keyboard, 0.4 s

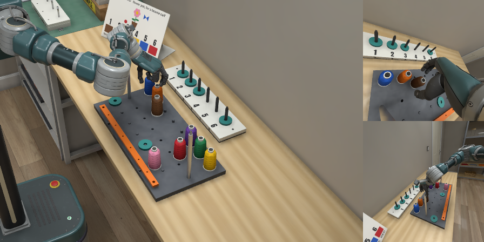R -83 1189 1554, 0 100 1, 99 0 -11, 59, tips 15 10 125, 24 83 125, 6 83 125, -10 40 66, -21 40 59. Base. Camera 2140, 2 67 75, 100 -2 0

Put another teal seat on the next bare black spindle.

> a88 r12 w11
